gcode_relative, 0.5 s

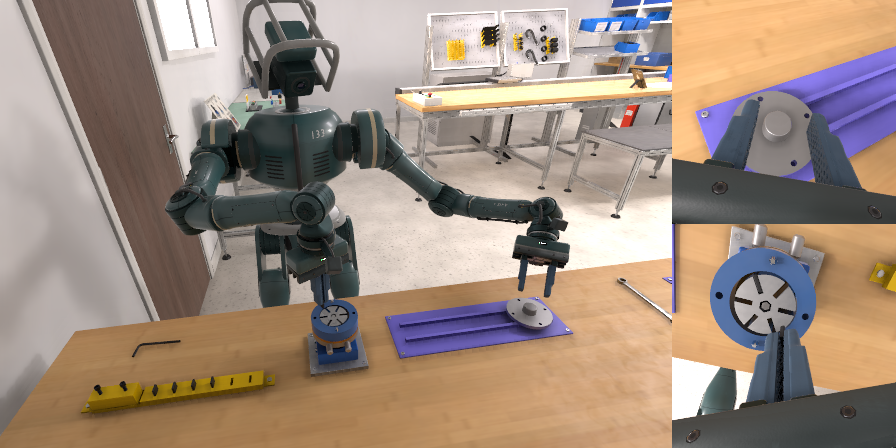R 511 19 148, 0 0 -100, 47 -88 0, 3. L 489 512 76, 68 -47 -56, -58 -82 -1, 42. Base. Camera 1036 -2 604, -87 10 -48, 13 99 -4

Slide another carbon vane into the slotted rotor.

T1 G91 G1 X-3.5 Y9.6 Z-7.8 A0.1 B-0.4 C1.8 S0.0
